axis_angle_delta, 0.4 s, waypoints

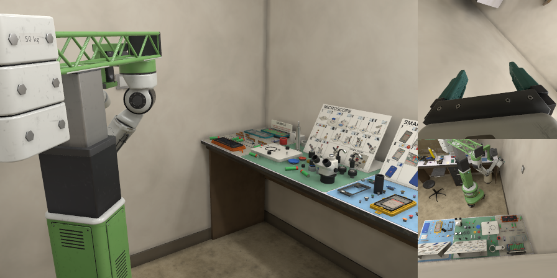R 421 489 346, -44 88 -21, -77 -24 59, 94. Base. Camera -962 -649 671, 92 27 -28, 27 -96 -3

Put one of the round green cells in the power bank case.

position: 2.0 0.1 0.5; rotation: 0.37 -0.91 0.19 36.2
